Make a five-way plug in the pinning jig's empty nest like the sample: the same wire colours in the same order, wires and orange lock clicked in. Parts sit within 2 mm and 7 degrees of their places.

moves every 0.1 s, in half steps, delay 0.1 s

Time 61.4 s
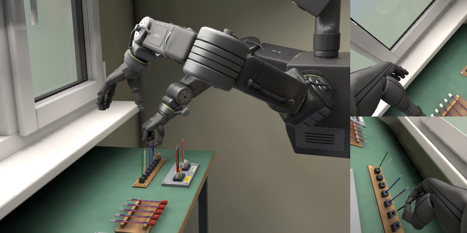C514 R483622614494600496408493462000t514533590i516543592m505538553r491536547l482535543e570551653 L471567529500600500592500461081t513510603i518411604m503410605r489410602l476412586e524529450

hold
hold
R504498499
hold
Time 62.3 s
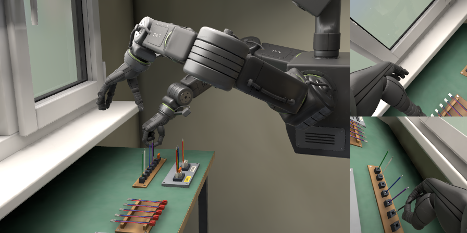C514 R483623614493600496408492462000t514533590i516543592m505538553r491536547l482535543e570551653 L471567529500600500592500461081t513510603i518411604m503410605r489410602l476412586e524529450

R502508500
R502510501
R502512501
R502510500
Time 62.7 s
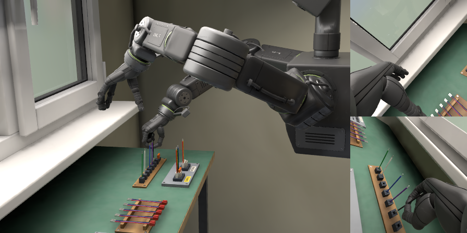C514 R483624614495600494408493463000t514533590i516543592m505538553r491536547l482535543e570552653 L471567529500600500592500461081t513510603i518411604m503410605r489410602l476412586e524529450

hold
hold
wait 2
R504504499
R504510499t504516489i503486490
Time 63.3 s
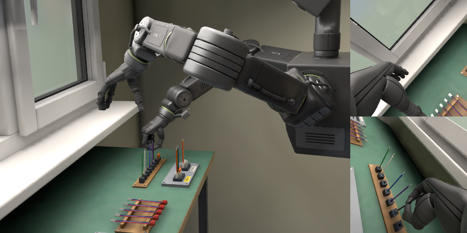C514 R483625614495600494408493463000t514533590i516543592m505538553r491536547l482535543e569553653 L471567529500600500592500461081t513510603i518411604m503410605r489410602l476412586e524529450

R504514499t501506497i501495497
R502512501t500499500i500501500
Rt500498500
R502502500t500498500i500502500
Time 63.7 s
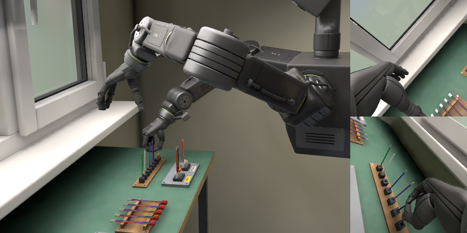C514 R483627614495600494408493463000t514533591i516544592m505538553r491536547l482535543e569555653 L471567529500600500592500461081t513510603i518411604m503410605r489410602l476412586e524529450

Rt500496500i499505500m500500502r500500501l500500501
Rt500492500i499510500m500499505r500499503l500498502
Rt500494500m500500505l501498505
Rm500500505r500499505l500499503
